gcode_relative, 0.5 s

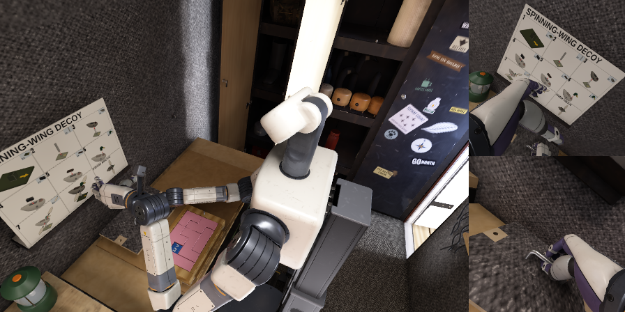R 640 15 847, 32 11 -94, 93 15 34, 0, tips 16 45 122, 22 53 125, 5 48 122, -12 48 122, -27 51 109. L 560 135 1221, 60 -72 -36, -77 -64 -3, 96, tips 15 12 123, 21 -106 124, 4 -106 125, -13 -107 122, -28 -104 102. Base. Camera 16 535 1841, 27 -71 -65, -91 -41 7

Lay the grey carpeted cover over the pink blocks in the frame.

T1 G91 G1 X-70.4 Y0.4 Z41.5 A-0.4 B0.1 C0.4 S0.0
